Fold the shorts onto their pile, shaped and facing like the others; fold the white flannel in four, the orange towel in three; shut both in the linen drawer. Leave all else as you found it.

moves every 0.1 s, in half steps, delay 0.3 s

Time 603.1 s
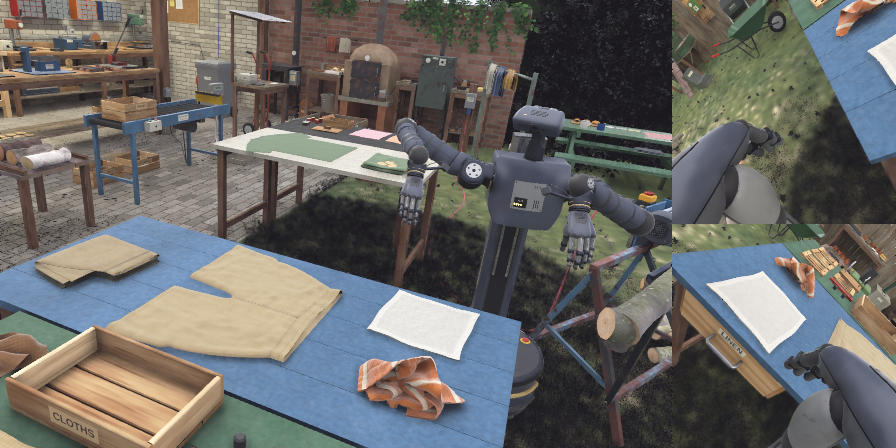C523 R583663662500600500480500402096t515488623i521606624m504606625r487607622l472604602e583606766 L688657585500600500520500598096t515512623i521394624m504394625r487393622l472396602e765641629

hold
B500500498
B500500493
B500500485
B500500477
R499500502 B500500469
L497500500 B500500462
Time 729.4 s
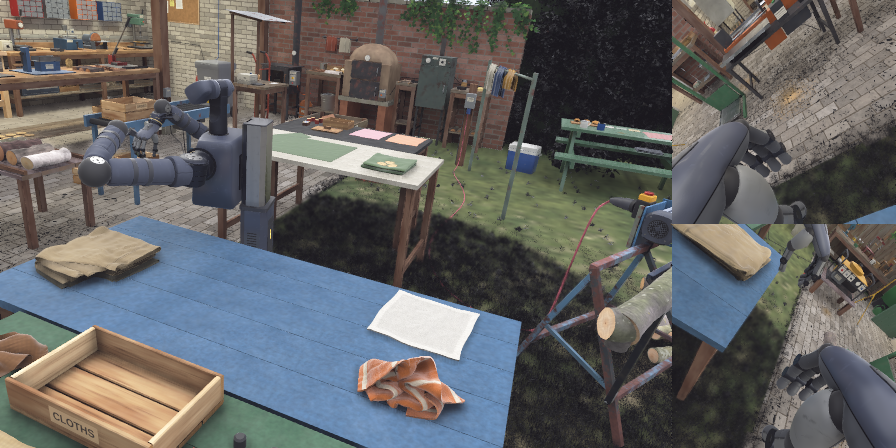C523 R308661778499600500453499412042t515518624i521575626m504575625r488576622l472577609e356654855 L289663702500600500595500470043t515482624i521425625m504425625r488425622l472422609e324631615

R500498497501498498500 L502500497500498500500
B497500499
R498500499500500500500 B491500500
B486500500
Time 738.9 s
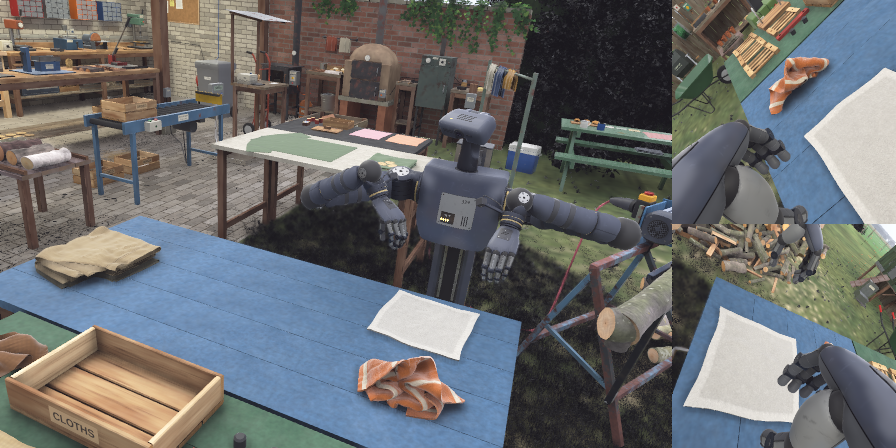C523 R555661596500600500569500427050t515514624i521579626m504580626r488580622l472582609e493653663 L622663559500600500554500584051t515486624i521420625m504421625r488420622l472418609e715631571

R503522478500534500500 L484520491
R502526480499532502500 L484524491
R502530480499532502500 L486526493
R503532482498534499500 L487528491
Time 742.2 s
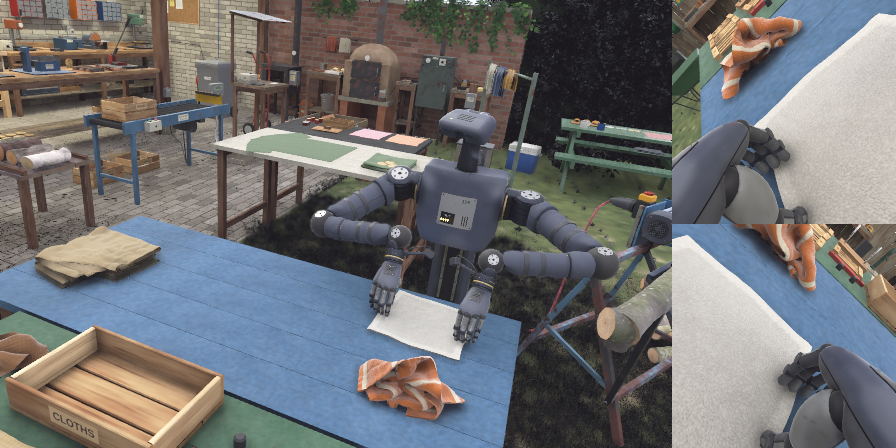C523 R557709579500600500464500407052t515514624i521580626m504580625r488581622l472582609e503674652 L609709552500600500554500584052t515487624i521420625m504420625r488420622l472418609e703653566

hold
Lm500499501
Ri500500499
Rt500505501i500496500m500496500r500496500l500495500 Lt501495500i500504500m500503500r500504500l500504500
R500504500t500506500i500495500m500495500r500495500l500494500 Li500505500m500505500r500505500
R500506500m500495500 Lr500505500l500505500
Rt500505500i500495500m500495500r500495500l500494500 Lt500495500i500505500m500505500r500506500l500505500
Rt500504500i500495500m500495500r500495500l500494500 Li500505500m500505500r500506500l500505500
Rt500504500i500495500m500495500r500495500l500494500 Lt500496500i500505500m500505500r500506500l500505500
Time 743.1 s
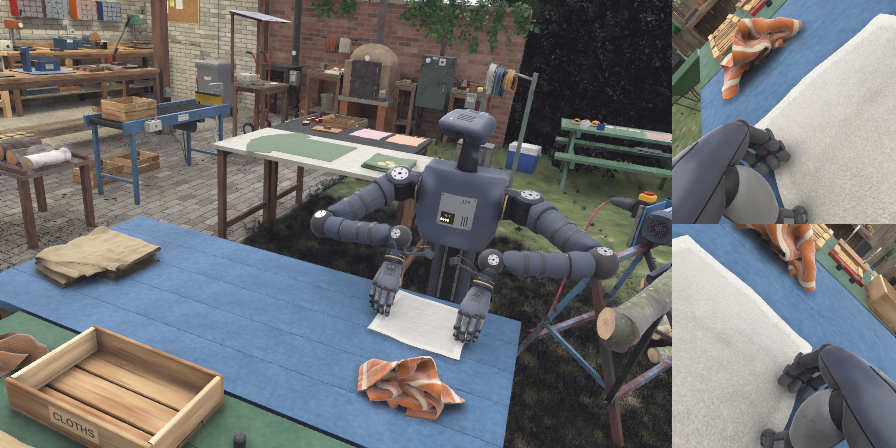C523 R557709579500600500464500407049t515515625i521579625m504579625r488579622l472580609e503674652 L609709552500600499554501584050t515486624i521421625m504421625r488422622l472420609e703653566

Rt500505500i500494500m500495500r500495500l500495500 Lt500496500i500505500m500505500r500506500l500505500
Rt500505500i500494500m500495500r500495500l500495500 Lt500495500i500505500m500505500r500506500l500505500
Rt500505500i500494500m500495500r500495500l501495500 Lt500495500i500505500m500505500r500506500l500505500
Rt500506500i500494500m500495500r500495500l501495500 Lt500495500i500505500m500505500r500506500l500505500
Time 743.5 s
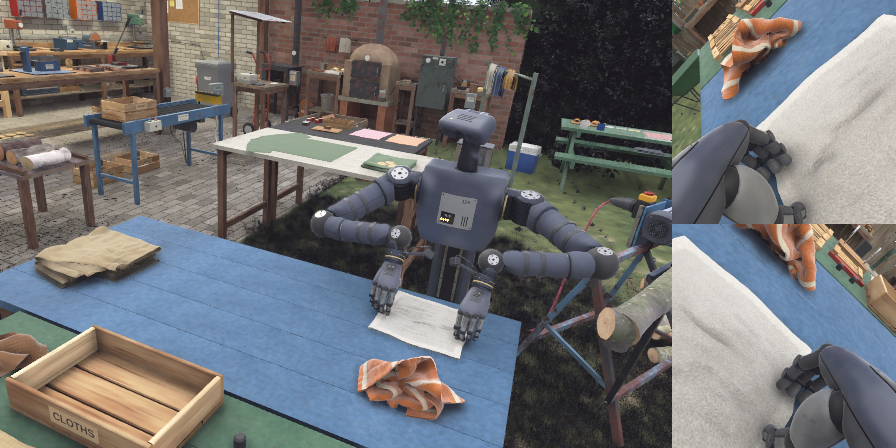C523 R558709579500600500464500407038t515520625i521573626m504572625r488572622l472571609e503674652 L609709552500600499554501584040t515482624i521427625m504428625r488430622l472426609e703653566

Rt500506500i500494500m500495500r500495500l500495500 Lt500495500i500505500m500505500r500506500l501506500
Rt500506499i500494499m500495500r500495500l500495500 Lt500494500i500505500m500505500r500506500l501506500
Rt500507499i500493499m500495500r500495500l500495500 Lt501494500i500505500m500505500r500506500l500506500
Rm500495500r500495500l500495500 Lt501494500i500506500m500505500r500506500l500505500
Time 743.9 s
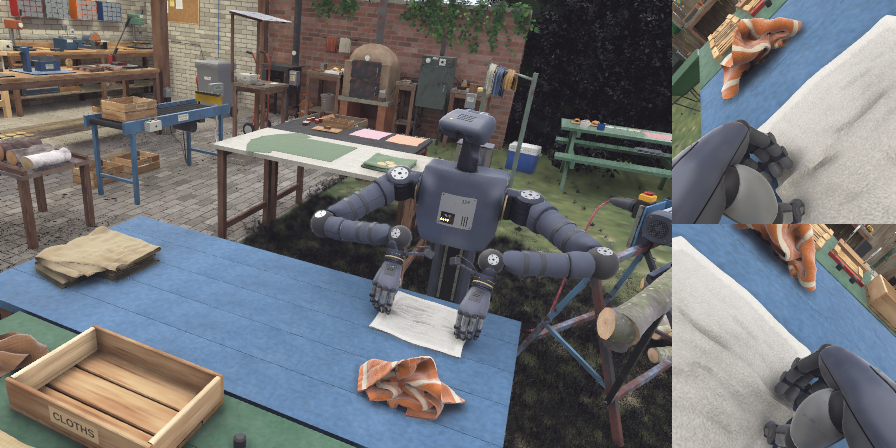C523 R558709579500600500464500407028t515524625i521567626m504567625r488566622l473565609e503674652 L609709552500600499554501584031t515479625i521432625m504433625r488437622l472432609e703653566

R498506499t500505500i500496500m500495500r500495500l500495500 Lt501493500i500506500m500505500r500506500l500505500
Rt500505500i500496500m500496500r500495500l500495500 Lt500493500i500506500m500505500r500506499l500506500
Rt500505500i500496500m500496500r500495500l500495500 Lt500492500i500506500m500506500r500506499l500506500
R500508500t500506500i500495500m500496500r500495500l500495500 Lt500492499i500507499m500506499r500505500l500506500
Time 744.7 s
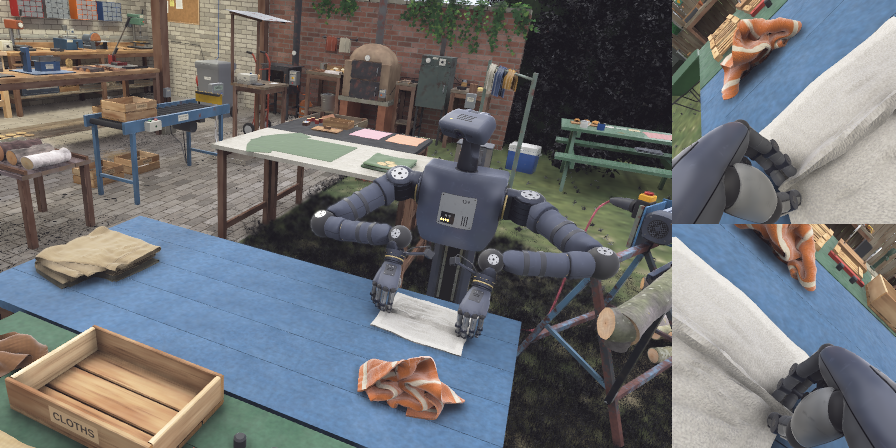C523 R558709579500600500464500407009t515532625i521556626m504557625r488554622l472553609e503674652 L609709552500600500554501584010t514469625i521443626m504444626r488451622l472447609e703653566

Rm500496499 L503508500t501487496i499507497m500504498
Rt502522493i499490496m500495497 Lt503470489i498515494m501507496
Rt504538484i498483492m501492495r500499500 Lt505457478i498523489m501510493
R499506502t506548475i497477488m501488493 Lt506455475i498525488m501512493
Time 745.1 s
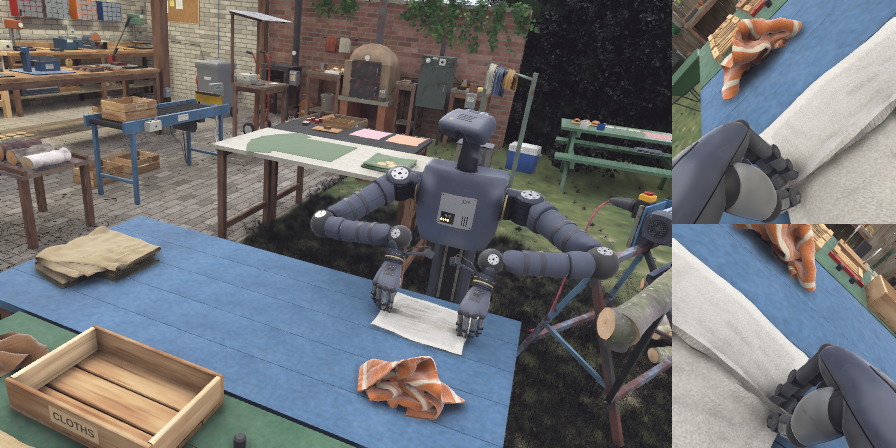C523 R558709579500600500464500407006t515531625i521551626m504553626r488548622l473549609e503674652 L609709552499600500554501584005t515468625i521447626m504448626r488453622l472451609e703653566

Li498526487
Ri498475487
Rt506544475 L501508498
Ri497474487
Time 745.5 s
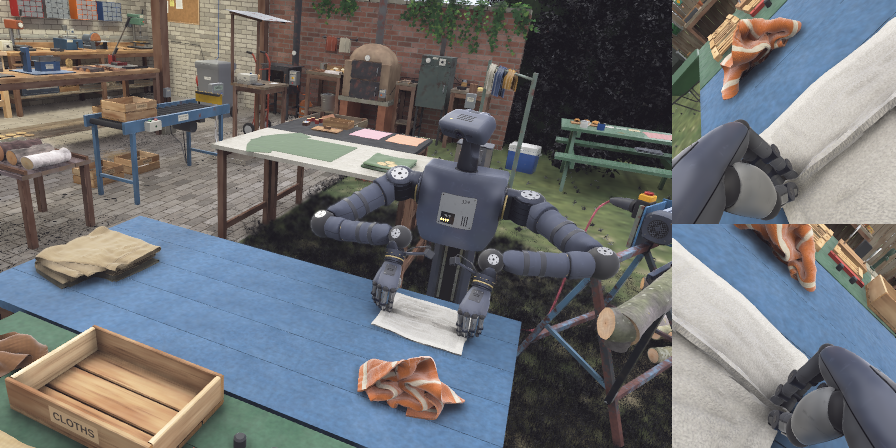C523 R558709579500600500464500407002t515535625i520551626m505553626r488547622l473549609e503674652 L609709552499600500554501584000t515461624i521447626m502450625r488453622l472451609e703653566

R500508500 Lm503511494
hold
Rt506544475m500486493 L501510498
hold
R498506499
L501508498
R497508500t506543475
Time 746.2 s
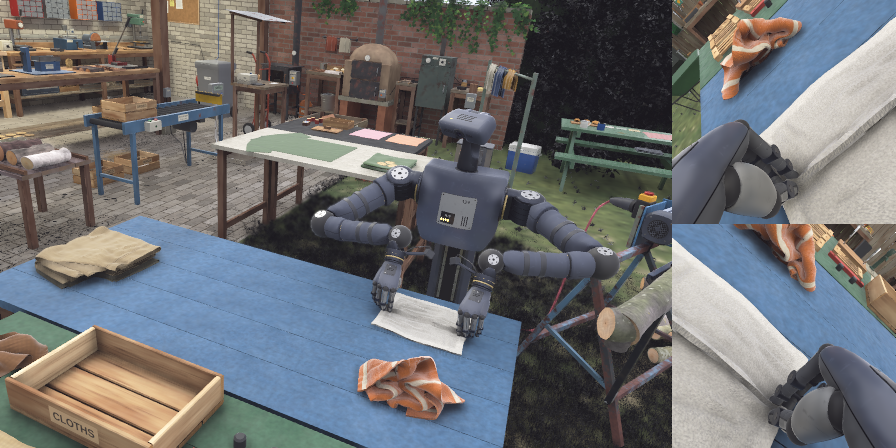C523 R558709579500600499464499407001t515536625i522552626m503553626r488547622l473549609e503674652 L609709552499600499554501584000t515460624i521447626m502450625r488453622l472451609e703653566

Ri496473486
R497506500
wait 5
R497508500
hold
hold
hold
R497498498 L501500496
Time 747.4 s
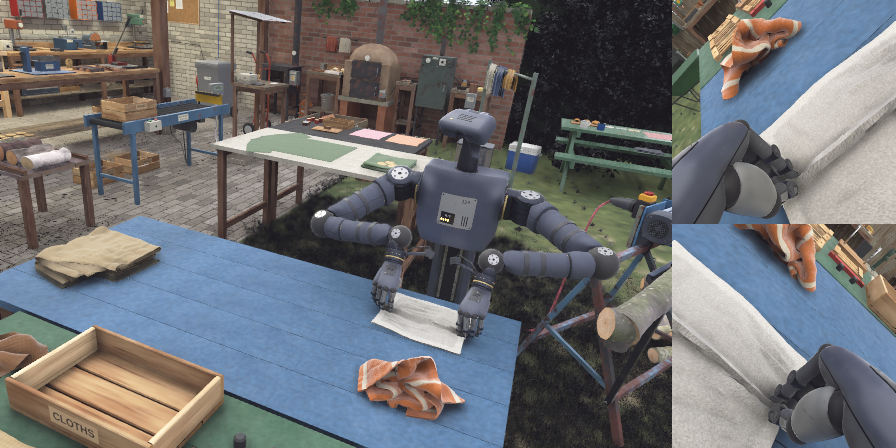C523 R558709579500600500465500407000t516537625i522552626m501551625r488547622l473549609e503674652 L609709552499600500554501584000t515460624i521447626m502450625r488453622l472451609e703653566

R495490494 L500492493
R492478490 L498480489
R492468487 L496468488
R490460486 L494460484501500498500t506460476
R491458484 L494458481
R491458482498500503500 L492458480497500500500
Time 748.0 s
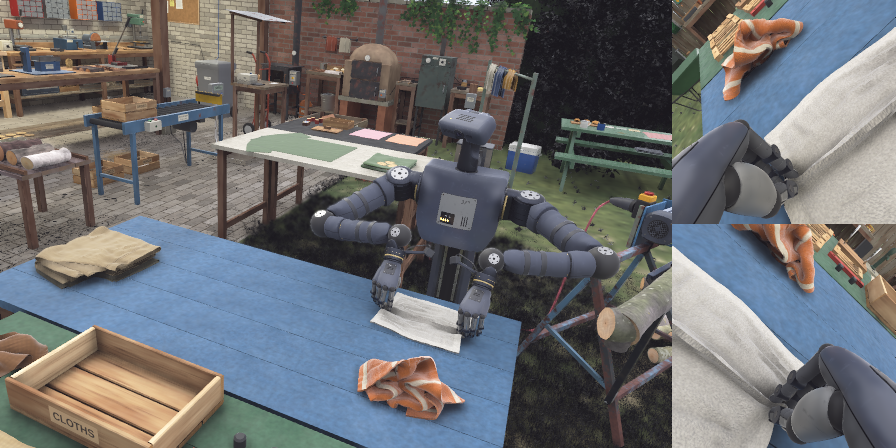C523 R557707578500600500464500407000t516538624i522552626m502550624r488547622l473549609e503673651 L609707550500600500554500584000t515459624i521447626m502451625r488453622l472451609e703652565

R490460479495500504500 L492460477493500503500
R489460478492500504500 L492460477492500504500
R488460475491500503500 L490460476492500504500e497480498
R488460475491500503500 L488460475491500503500t506459476i497528486m503512494e495476497
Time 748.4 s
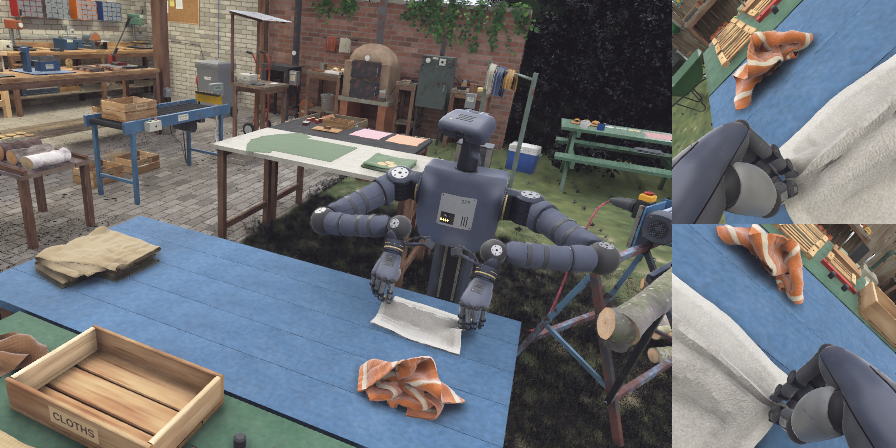C523 R555698574499600499464499407000t516538624i522552626m502550624r488547622l473549609e503669648 L607698547500600500554500584000t515459624i522447626m502451625r488453622l472451609e702648565

R487462474491500503500 L488462472491500503500
R487464474491500506500e501478488 L489464473491500503500
R488464472489500505500 L489464473489500505500
R488468475489500505500 L489468473489500505500t505459475i496528486
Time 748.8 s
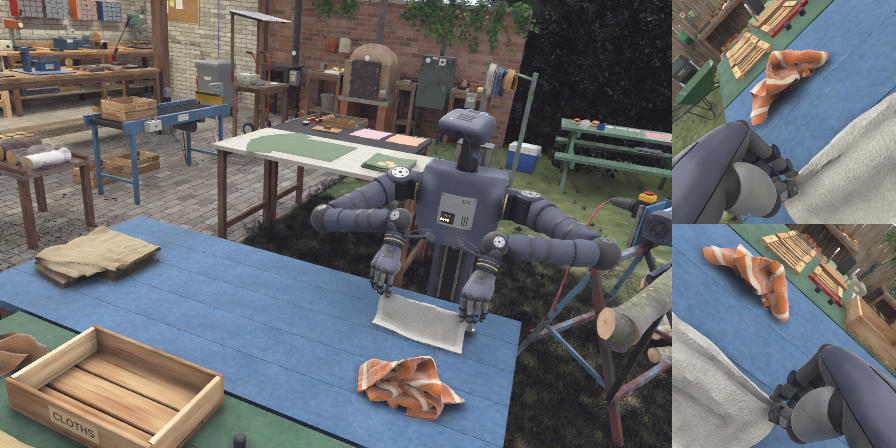C523 R553691569497600494464493407000t516538624i522552626m502550624r488547622l473549609e503666645 L605691542498600495554506584000t515459624i522447626m502451625r488453622l472451609e701644564

R489472478489500505500 L490472476489500505500
R490474479487500505500 L490474476485500507500
R490476479483500507500 L490476479483500507500
R491478482480500508500 L494480481482500509500
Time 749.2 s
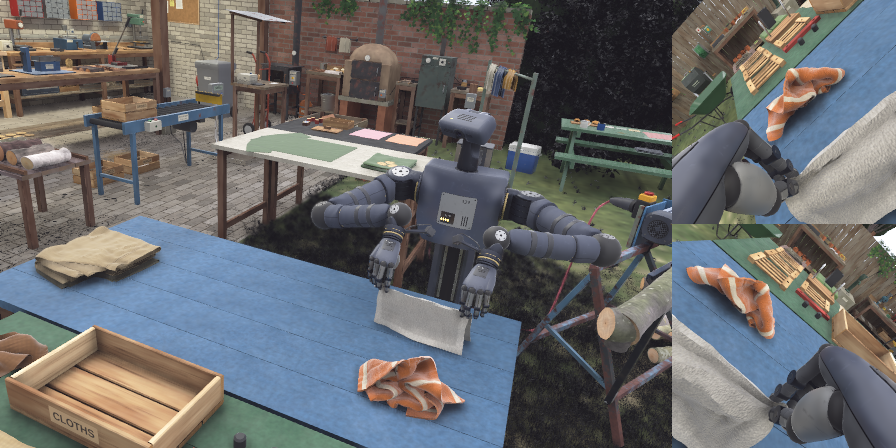C523 R550683563494599487465486408000t516538624i522552626m502550624r488547622l473549609e503662643 L603683536495599487553514584000t516459624i522447627m506450626r488453622l472451609e700641563

R491480482479500510500 L493480483480500508500
R491482482480500511500 L493482483480500508500
R491484482482500509500 L491484482480500508500
R491488484483500507500 L493488483482500509500
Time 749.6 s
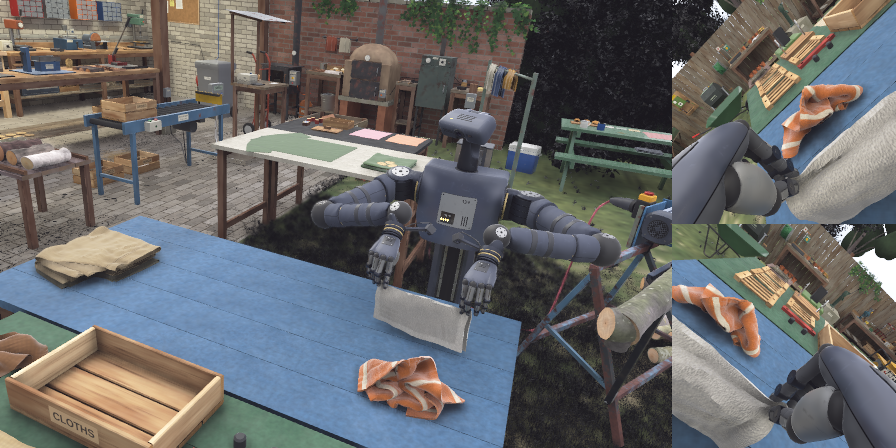C523 R548677558489597476466474410000t516538624i522552626m502550624r488547622l473549609e503661643 L600677530490597477552525581000t517459624i523447627m507450626r488453622l472451609e700641563

R495490487483500507500 L493490485484500509500
R495492489487500505500 L496492488487500505500
R497494493491500503500 L499494492489500505500
R498496496493500503500
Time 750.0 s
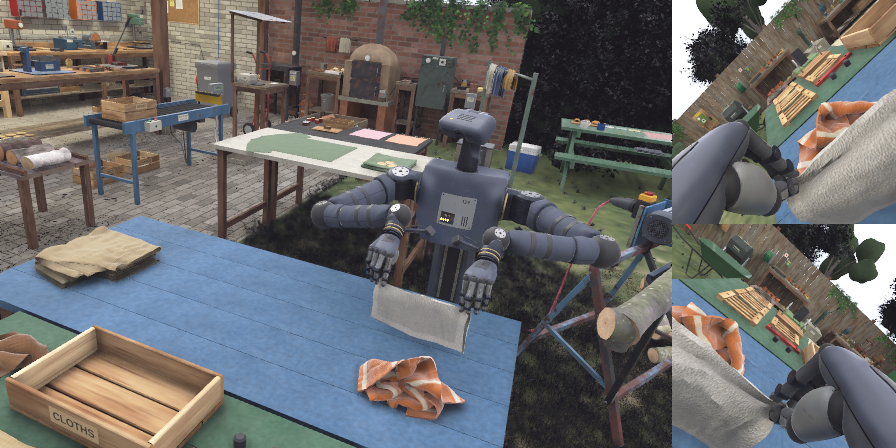C523 R546673553483591462468458415000t516539624i522553626m502550624r488547622l473549609e503662644 L598673525484591461550541576000t517459624i523447627m507450626r488453622l472451609e700643564

hold
hold
L500500500
hold
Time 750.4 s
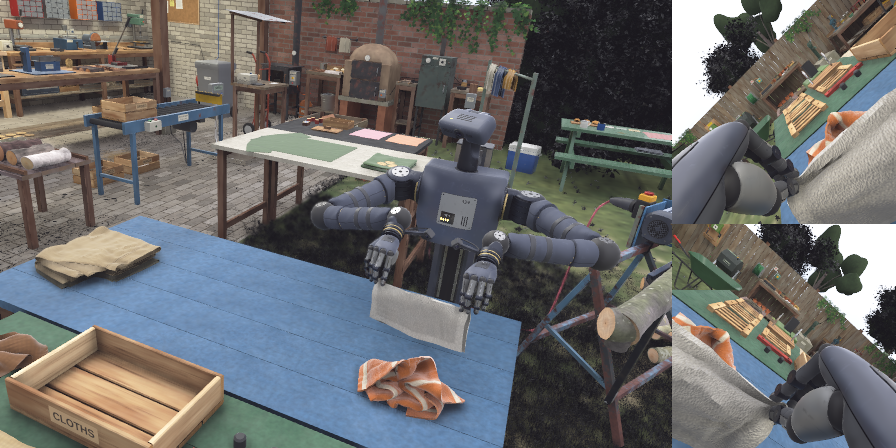C523 R545671551480587455469450419000t516539624i522553626m502550624r488547622l473549609e503663644 L597672523480587455549549573000t517459624i523447627m507449626r488453622l472451609e700644564

R499506502 L500504500497500500500
R500514503497500500500e498504506 L500512503
R502524504494500501500e499510509 L502522504494500501500
R503530507493500503500e498516513 L502528504492500504500
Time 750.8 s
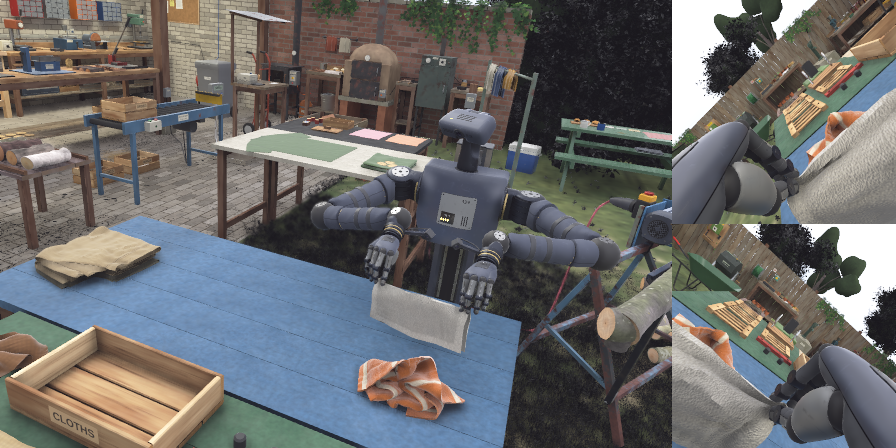C523 R545671550480587454469450419000t516539624i522553626m502550624r488547622l473549609e503663645 L597672523480587455549549573000t517459624i523447627m507449626r488453622l472451609e700644564

R503534509493500503500 L504534508492500504500
R506536512492500504500 L506534512491500503500
R507536517492500504500 L507534517491500503500e507518505
R510532524493500503500 L508532523493500503500e508520506
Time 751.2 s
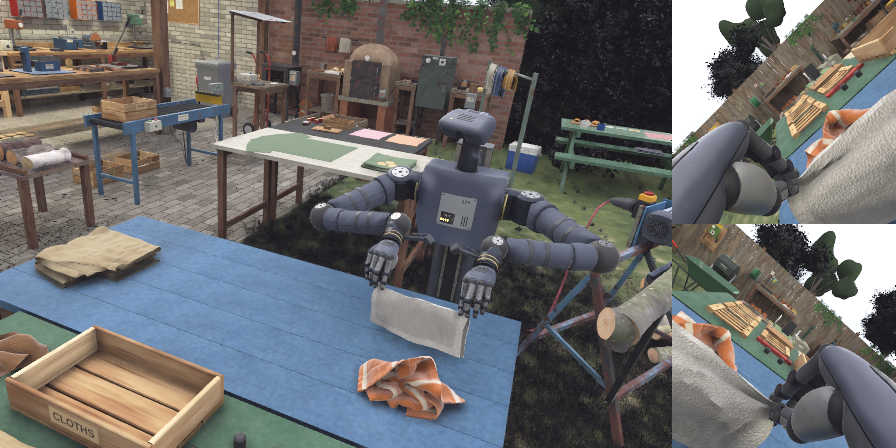C523 R545676551479585452470447420000t516539624i522553626m502550624r488547622l473549609e503666646 L597676524479585452548552571000t517459624i523447627m507449626r488453622l472451609e701648564

R512530528494500501500 L512530528495500504500e511522508
R514528532494500501500 L514530532496500502500
R515528535495500504500 L516528533494500501500
R513528534495500504500 L513528534494500501500
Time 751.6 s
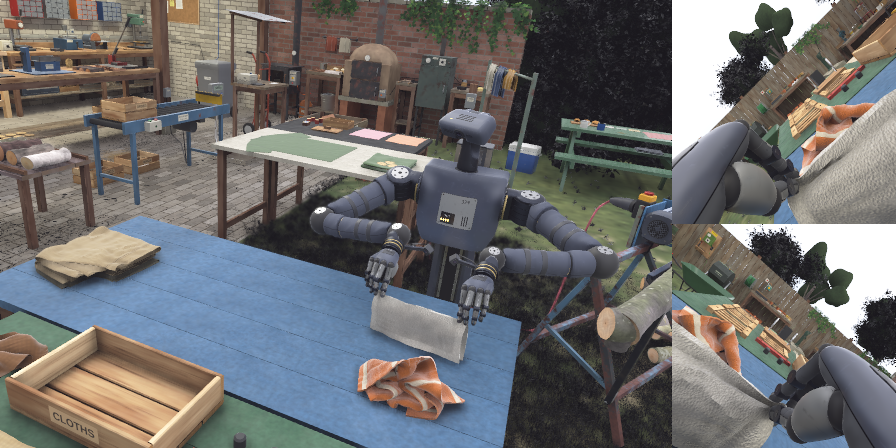C523 R547683555477582447471442423000t516539624i522553626m502550624r488547622l473549609e503671650 L599683527477581447547557567000t517459624i523447627m507449626r488453622l472451609e703653565

R513528531496500502500 L514530532496498502500
R513530531496500502500 L514530529495500504500
R514530529494500501500e501516516 L514528529493500503500
R514528529494500501500 L514528529
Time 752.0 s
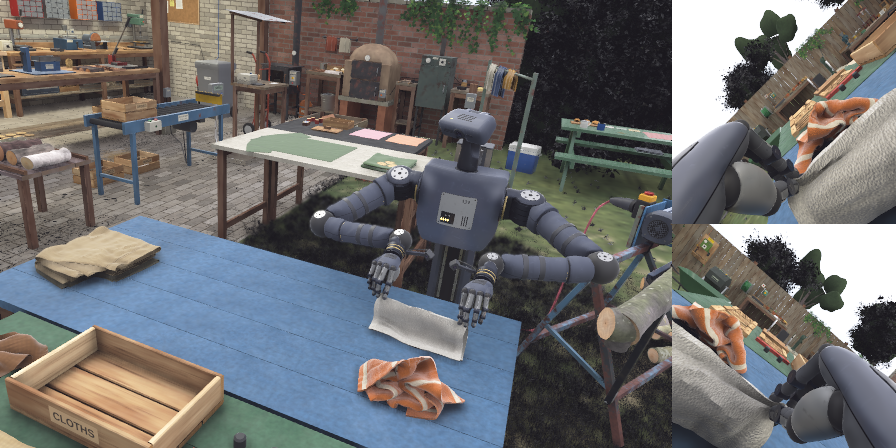C523 R550689561475579444472439426000t516539624i522553626m502550624r488547622l473549609e503676655 L602689534476579444546561565000t517459624i523447627m507449626r488453622l472451609e705658567

R513528531495500504500 L513528531496500502500e505514506
R513528531495500504500 L513528531494500501500e507516507
R513528531 L514528532494500501500e506520509
R514526532497500500500 L514526532
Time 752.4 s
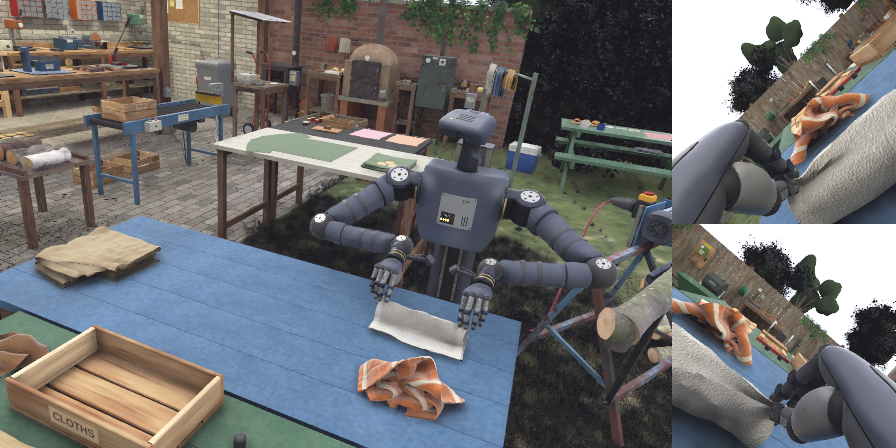C523 R552695568475577441473436428000t516539624i522553626m502550624r488547622l473549609e503679658 L605695540475577441544564563000t517459624i523447627m507449626r488453622l472451609e707663569

R514524529 L512524528
R512522528 L512522525
R508518523 L511518522
R507514517 L509514518
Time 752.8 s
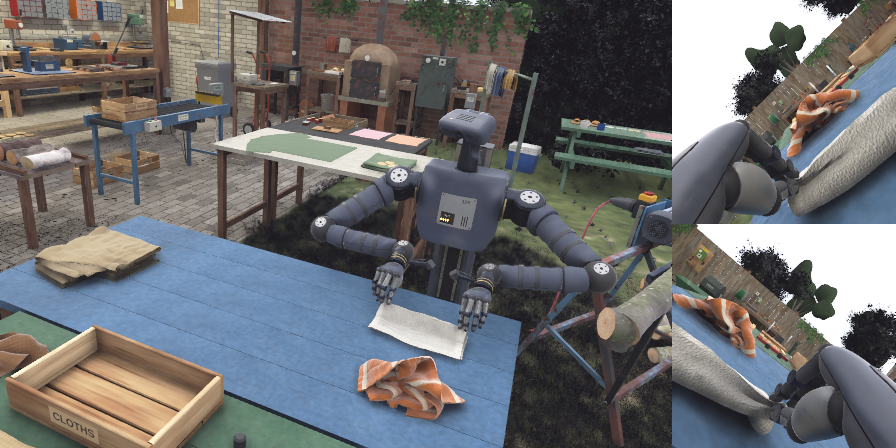C523 R555701574473575439474434430000t516539624i522553627m502550624r488547622l473549609e504684662 L607701546474574438544566561000t517459624i523447627m507449626r488453622l472451609e709667571

R505508511 L505508511
R502504504
hold
R500500500 L500500500
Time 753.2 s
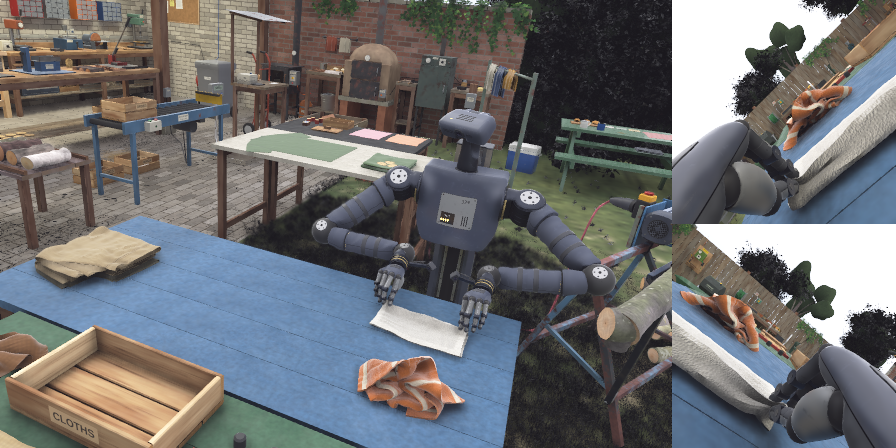C523 R557705579473574439474433430000t516539624i522553627m502550625r488547622l473549609e505686665 L610705552474574438544566561000t517459624i523447627m507449626r488453622l472451609e710670573

Rt505541476
Rt504535481i496477489m503493496r499503500l499502500 Lt503465480i496523489m498511493r499497500l500498500
Rt502515493i498494497m502503499r499510501l498511501 Lt500487493i498507496m498498497r500492500l499489501
Rt500491500i499511499m502516501r499518500l498518501 Lt499510500i499488500m498485500r499482501l499482501
Rt499483501i499516499m501515500r500518500l499520500 Lt499519501i499484500m501480501r499478501l500481500
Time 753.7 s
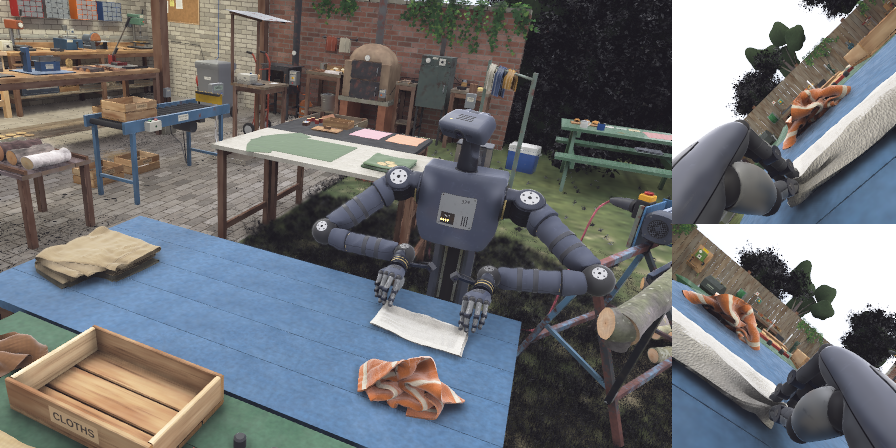C523 R558706580473574439474433430000t516539624i522553627m502550625r488547622l473549609e505687666 L610706553474574439544566561000t517459624i523447627m507449626r488453622l472451609e710670573

Rt499480501i499517498m501518500r501512499l501513499 Lt499522501i498482499m501483500r500485500l501489499
Rt499487501i499511499m500510500r501509500l501507499 Li499490498r501492499l501493499
Rt500496500i499503500m500505501l501503500 Lt500505500i500498499m500498499l501496499
Rt500501500m500500501r500503500l501502500 Lt500503500
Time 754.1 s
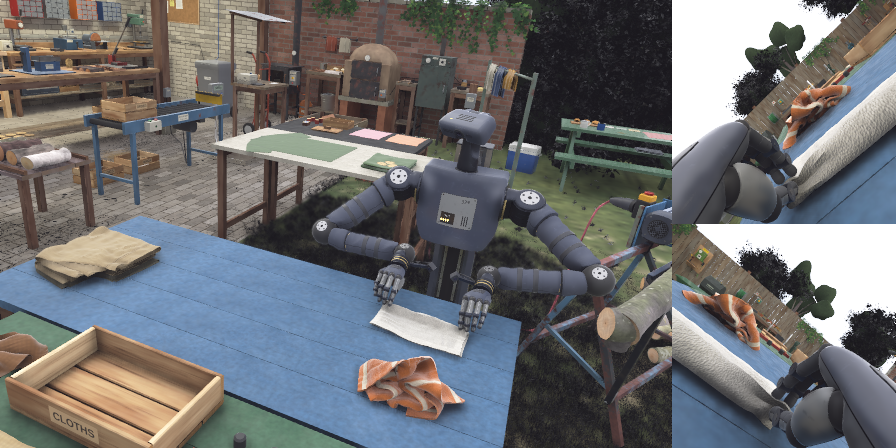C523 R558706580473574439474433430006t516538623i522559626m504559625r487559622l471562610e505687666 L610706552474574438544566561004t516461623i522441626m504441625r487441622l471438611e710670573

Ri500498500m500499500
hold
Lt500502501
hold
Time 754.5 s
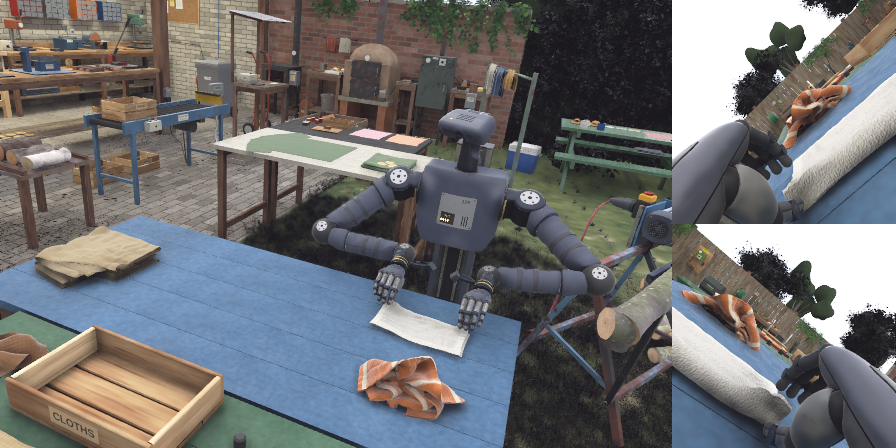C523 R558706580473574439474433430034t515523624i521571626m504571626r488571622l472573609e505687666 L610705552474574438544566561033t515477624i521429625m504429625r488429621l473428609e710670573

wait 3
R503498507507500497500 L501498506506500499500
R505494511513500495500 L505496511512500496500
R505486511519500494500e493484485 L506490512518500491500
R505478511523500492500e493478478 L506480509524500490500
R504462508528500488500e492472470 L505462506528500488500t500499500
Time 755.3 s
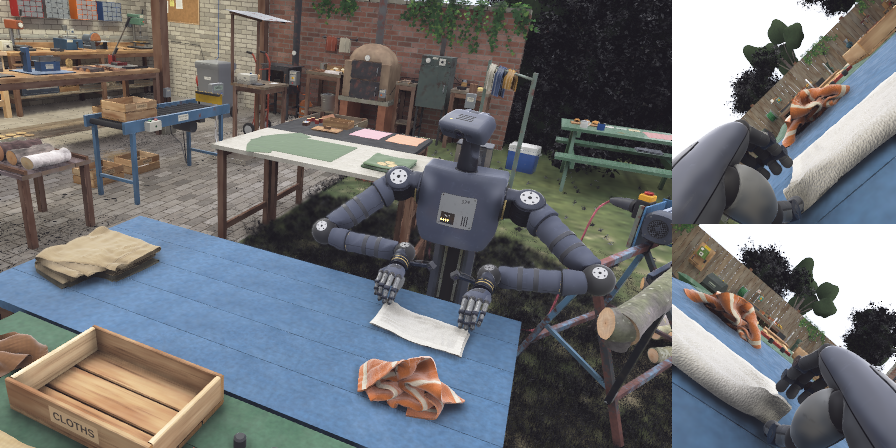C523 R558706581474576440473435429032t515523624i521570625m504571625r488571622l473573609e505687665 L610705553474575440544565562032t515476624i521430625m504430625r488429621l473427609e710670573

R503448507529500486500 L507448505529500486500
R502446504528496488500 L508446503528502488500
R502456501527490489500 L510452500527504489500e512442494
R502468497521480495500 L514458498518508491500
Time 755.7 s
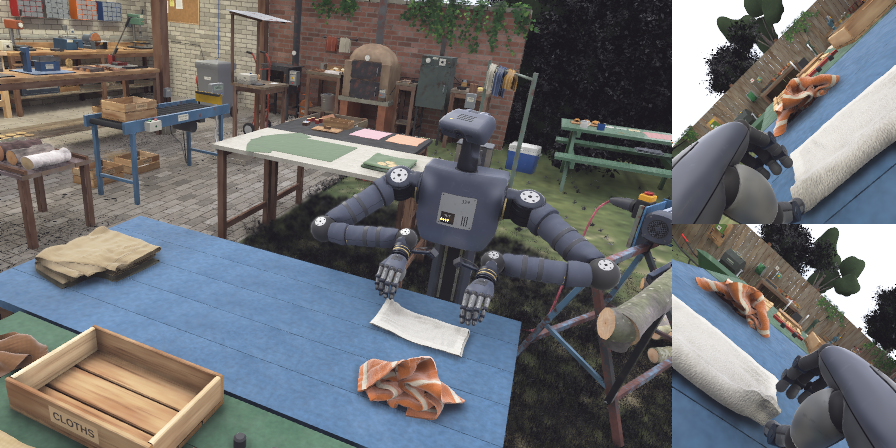C523 R559700583481588456469452418032t515523624i521570625m504571625r488571622l473573609e504682661 L612700556481588456549548573033t515478625i521430625m504430625r488429621l473427609e711664571

R502478494514472498500 L519466494512510494500
R502482490510468500500 L526474491511512495500
R505482486510466500500 L530474489509512497500
R508484481510466500500 L532476486508512496500
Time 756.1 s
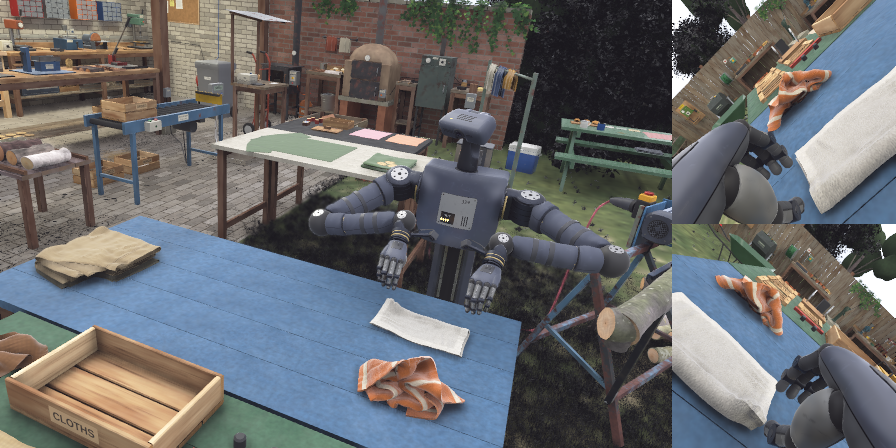C523 R560691584489595470476469408032t515523624i521570625m504571625r488571622l473573609e501675657 L614690556486595471555532577033t515477625i521430625m504430625r488429621l473427609e713652570

R508486479508468499500 L533478484508512496500
R509488477509468497500 L535480485509512497500
R509490477509466497500 L535480485509514497500
R510490475508466499500 L533478484508514496500
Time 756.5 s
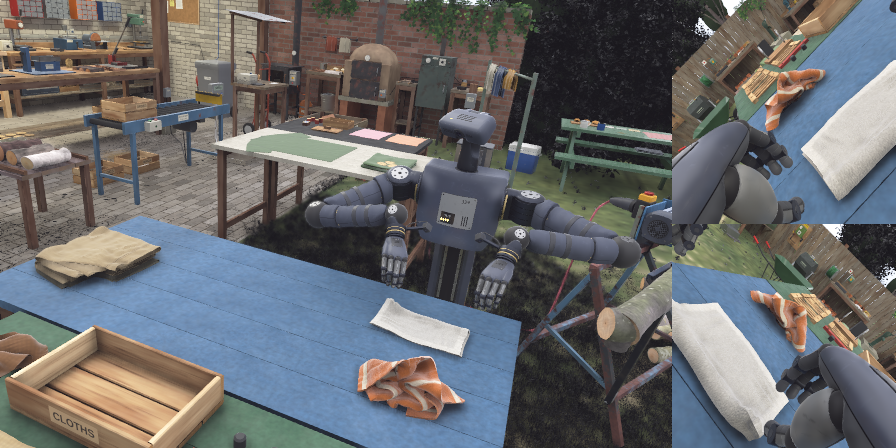C523 R561688581495597475497475403032t515523624i521570625m504571625r488571622l473573609e498669659 L620686554487597478562525574033t515477625i521430625m504430625r488429621l473427609e723647575

R510492475508468499500e501482484 L532480486508512496500
R512496476509468501500e502482480 L528480488508512496500
R512498476507468500500e506488477 L522478489508512496500
R512500476504466501500e508494479 L520478489506510495500
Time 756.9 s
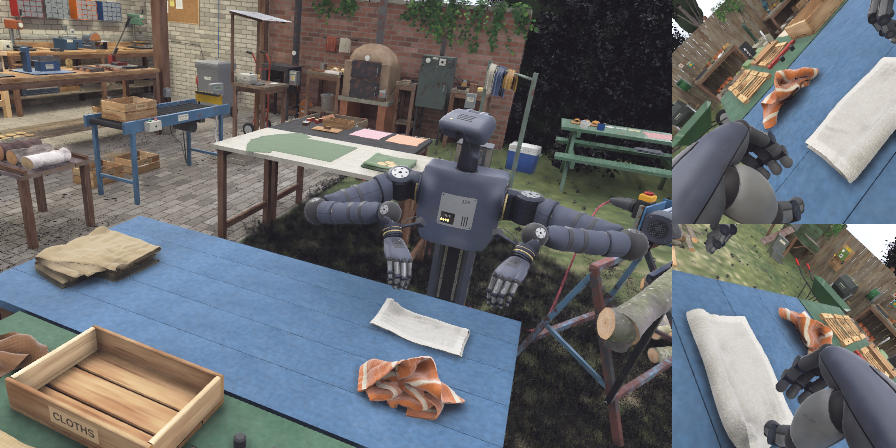C523 R564686576503598483524483404032t515523624i521570625m504571625r488571622l473573609e497665658 L628680551488598486570518569033t515477625i521430625m504430625r488429621l473427609e731643582

R512500476503466502500e510496475 L518478491505508493500
R513500478505466503500e512494469 L517480493505508493500
R516500477505466503500e514494466 L516480491503508495500
R517498475502466504500 L516480491503508495500
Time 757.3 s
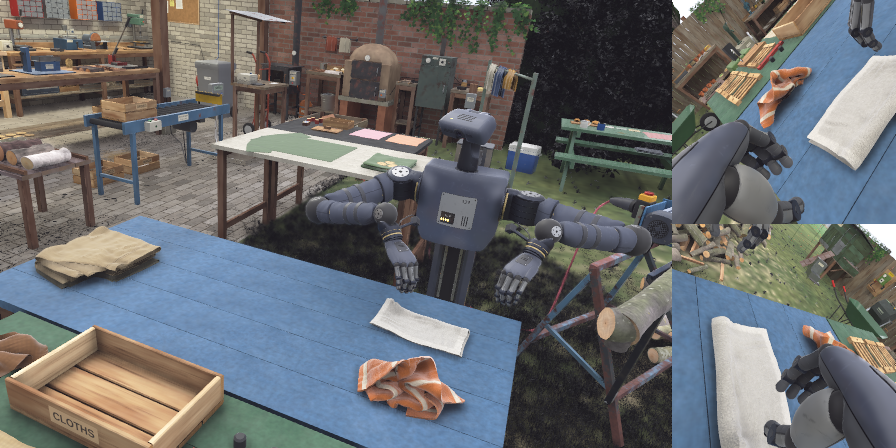C523 R566685571505599488544487411032t515523624i521570625m504571625r488571622l473573609e498662653 L633677549490599492576513564033t515477625i521430625m504430625r488429621l473427609e735641585

R515500474502466504500 L516478491503508495500
R515500474503466502500 L515478493505508493500
R517500473503466502500 L512480494505508493500
R515500474502470504500 L509482494503508495500
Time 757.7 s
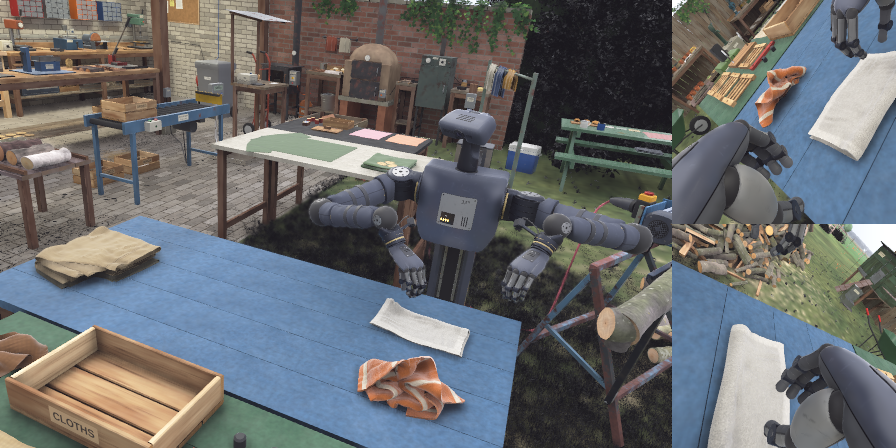C523 R569685566505600493565491425032t515523624i521570625m504571625r488571622l473573609e501661646 L637672547494600495580508560033t515477625i521430625m504430625r488429621l473427609e735639586

R516500477502472504500 L508484496502506497500
R513500482503478502500 L507486497502504497500
R509500487502484501500 L506490499502504497500
R505500493 L503494500
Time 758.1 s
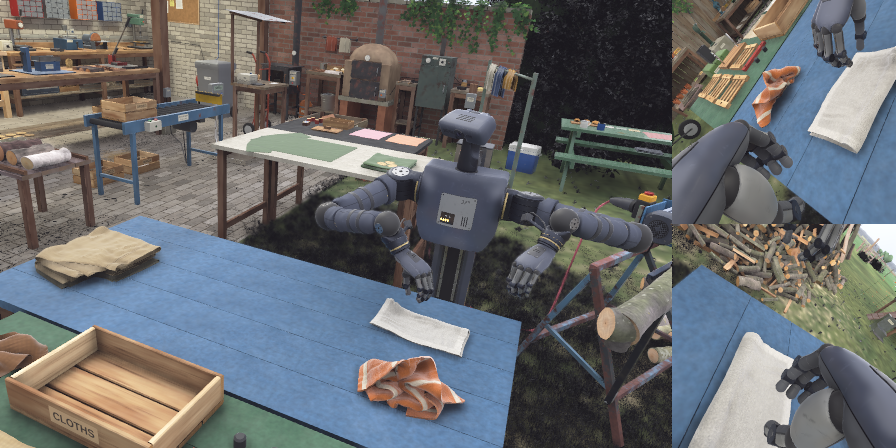C523 R573685561504600496582494443032t515523624i521570625m504571625r488571622l473573609e507660637 L639668546498600498584503555033t515477625i521430625m504430625r488429621l473427609e735638585

R501498498500498500500
hold
R500500500
Rt500495500i500504500m500504500r500505500l500504500
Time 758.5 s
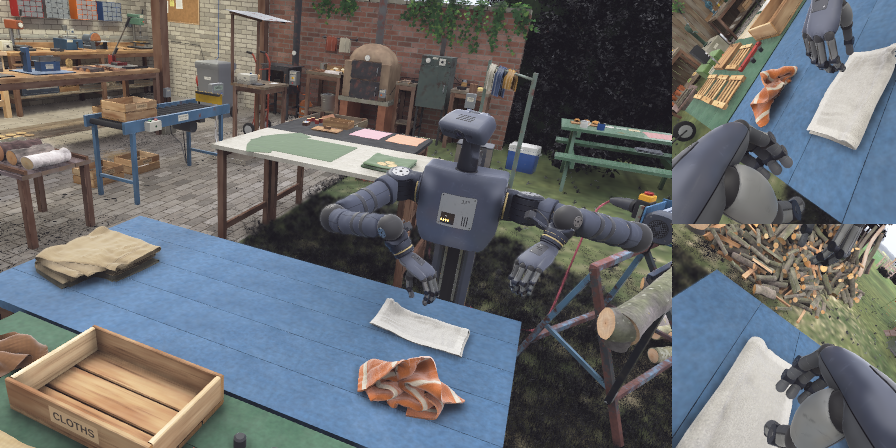C523 R575686558503600498589496454032t515523624i521570625m504571625r488571622l473573609e511660632 L641666545500600500585500552033t515477625i521430625m504430625r488429621l473427609e734638585

R502508497t500487500i500513500m500513500r500513500l500513500
R503514495500500503500t500487500i500513500m500513500r500513500l501511500
R506522492500498503500t500490500
R508528489500498503500l500503500
R508534489
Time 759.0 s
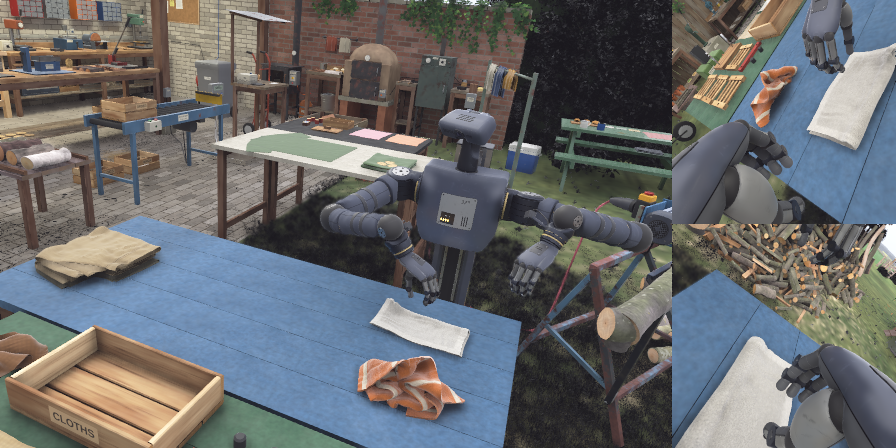C523 R575686557503600498589496454041t515519624i521575625m504575625r488576622l472578610e511660632 L641666545500600500585500552033t515477625i521430625m504430625r488429621l473427609e734638585

R507534490502500504500
R507536493502498504500
R506538495
R504540498
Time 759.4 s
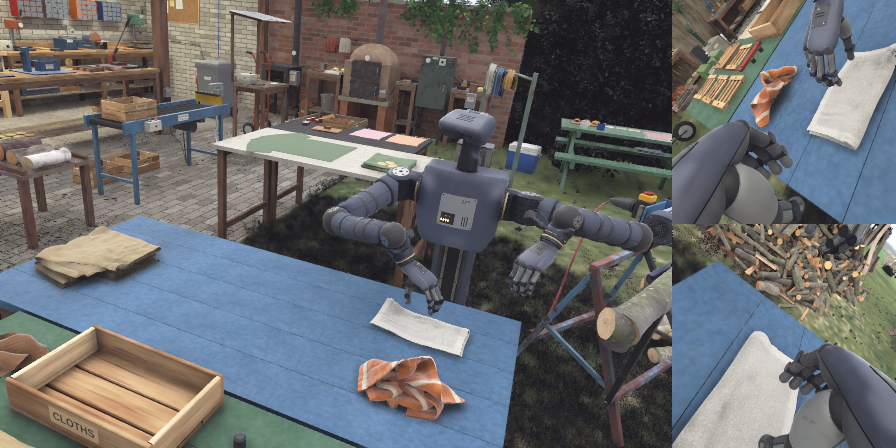C523 R577692555501600499589498455060t515509624i521584625m504584625r488584622l473586610e514662630 L641666545500600500585500552033t515477625i521430625m504430625r488429621l473427609e734638585

R503536500500500500500e502512504
R502534501e500508503
R500532500
R500526500
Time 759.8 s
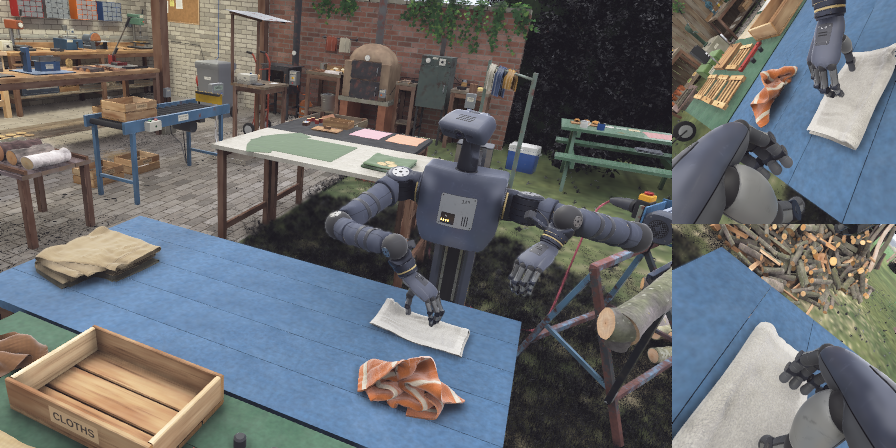C523 R578699554500600500589500455060t515509624i521584625m504584625r488584622l472587610e516665629 L641666545500600500585500552033t515477625i521430625m504430625r488429621l473427609e734638585

R500518500
R500510500
hold
hold
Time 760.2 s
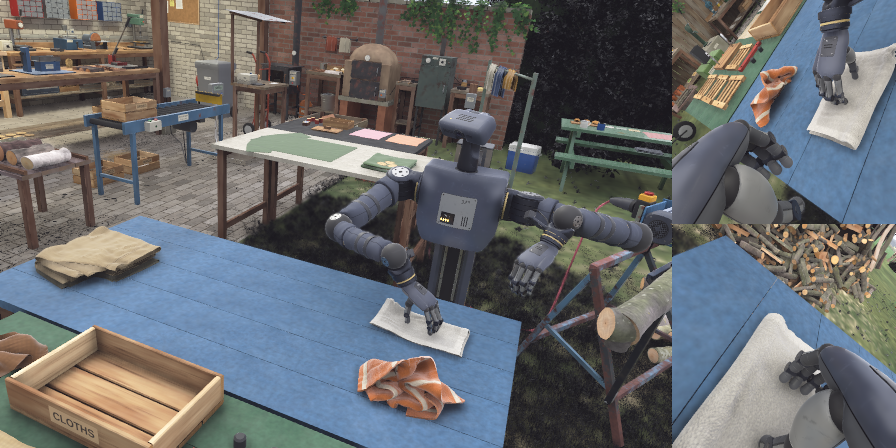C523 R578706554500600500589500455060t515509624i521584625m504584625r488584622l472587610e516668630 L641666546500600500585500552033t515477625i521430625m504430625r488429621l473427609e734638585

hold
R500504500
R500506500
R500508500
R500508500
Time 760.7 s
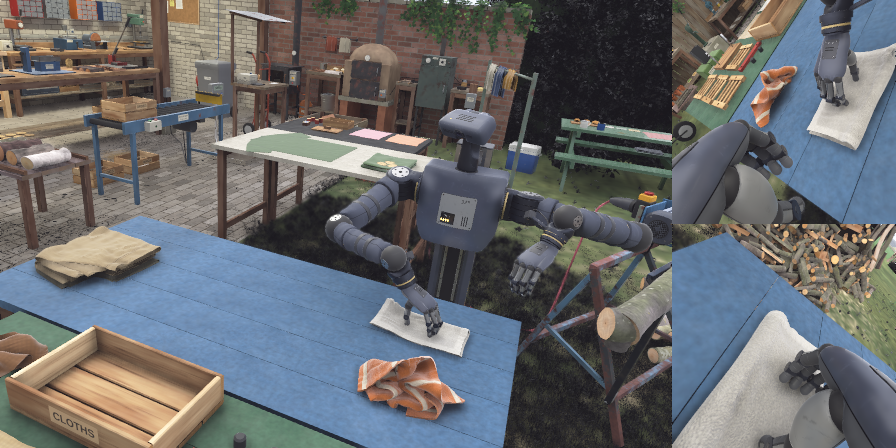C523 R578708554500600500590500455060t515509624i521584625m504584625r488584622l473587610e516668630 L641666546500600500585500552033t515477625i521430625m504430625r488429621l473427609e734638585

hold
hold
R499508502t500501500i501501501
Rm500501501
hold
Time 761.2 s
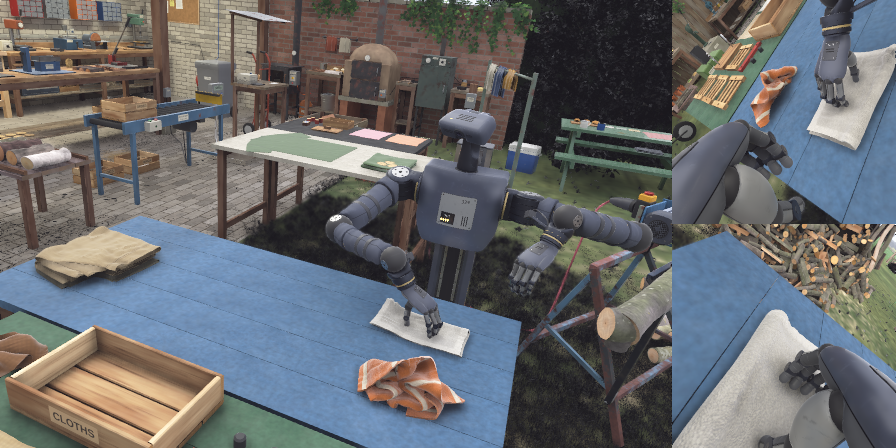C523 R578709554500600500589500455060t515509624i521584625m504584625r488584622l472587610e516669630 L641665546500600500585500552033t515477625i521430625m504430625r488429621l473427609e734638585

R500508500t501501500
Ri500502500
hold
Rt500505500i500498500m500496500r500496500l500497500
Ri500497500m500495500r500495500l500496500
Rt500505500i500496500r500495500
R499510502t500505500i500496500m500495500r500495500l500497499
Ri500496500m500495500r500495500l500497500
Rt500505500i500495500m500495500r500495500l500496500
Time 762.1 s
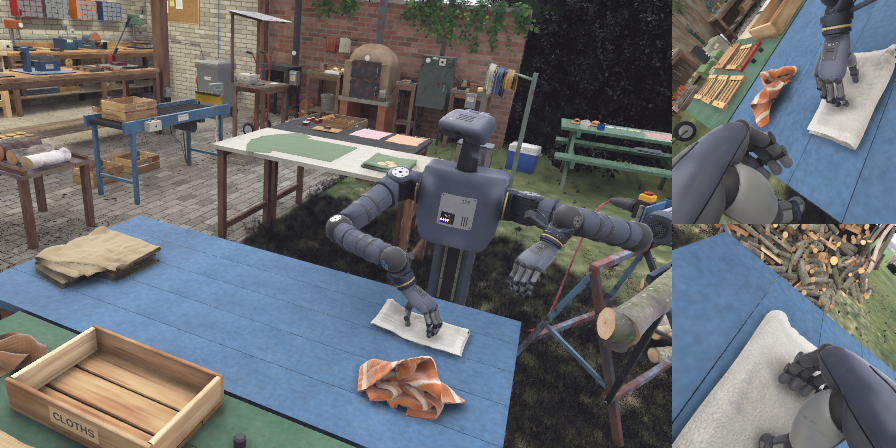C523 R578709554500600499590500455056t515511624i521582626m504582625r488581622l473583610e516669630 L641666546500600500585500552033t515477625i521430625m504430625r488429621l473427609e734638585

Ri500494500m500495500r500495500l500495500
Rt500505500m500495500r500495500
Rt500505500i500494500m500495500r500495500l500496500
Rt500505500i500493500m500495500r500495500l500495500
